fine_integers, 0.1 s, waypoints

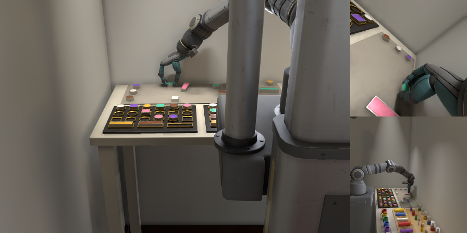R 548 332 20, 0 -1 -100, 21 98 -1, 17, tips 13 24 104, 18 54 105, 4 54 105. Base. Camera -618 224 430, 91 7 -42, 7 -100 -2
54779,33232,2011,3309,31222,-98,1733,1284,2414,10436,1767,5393,10541,366,5421,10523,0,0,0

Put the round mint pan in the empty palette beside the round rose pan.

52784,33091,5011,3142,31223,-76,344,1298,3286,10173,1772,4765,10384,399,5126,10407,-19,58,1
